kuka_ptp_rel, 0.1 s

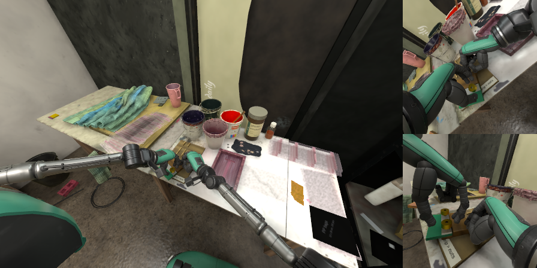R joints 33 -3 -59 62 64 -4 -12, 481 250 36, 11 72 -69, 78 37 51, 0, tips 21 44 80, 19 40 121, 6 44 75, -10 40 66, -22 38 60. L joints 31 80 -57 121 39 -34 40, 421 271 59, 0 -1 -100, -94 33 -1, 34, tips 15 -22 124, 24 -71 125, 6 -71 125, -10 -40 66, -21 -39 59. Torso joints 238. Base. Camera 139 25 594, 69 23 -69, 29 -96 -4

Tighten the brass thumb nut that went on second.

L: PTP_REL {A1 -1.40, A2 -2.41, A3 1.24, A4 1.32, A5 -5.82, A6 -7.85, A7 10.69}
L: GRIP(33.5)
